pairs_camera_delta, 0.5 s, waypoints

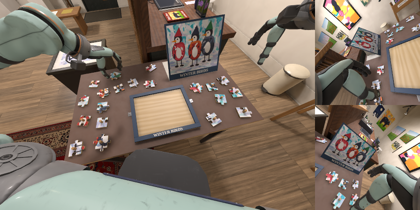R 309 -169 328, 4 49 87, 18 -86 48, 81, tips 13 -10 103, 18 89 104, 3 90 105. L -171 -132 409, 3 49 87, -62 69 -37, 44, tips 13 -10 105, 20 -64 105, 5 -68 105. Camera 529, -4 -50 -87

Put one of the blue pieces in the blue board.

R: position x=+2 y=+0 z=+0 rotation rx=+0.0 ry=+0.1 rz=+0.0 | L: position x=-59 y=+92 z=+47 rotation rx=+0.4 ry=+16.7 rz=+29.7 grip=-18 thumb thumb_x=+0 thumb_y=-11 thumb_z=-1 index index_x=+0 index_y=+6 index_z=-1 middle middle_x=+0 middle_y=+9 middle_z=-1
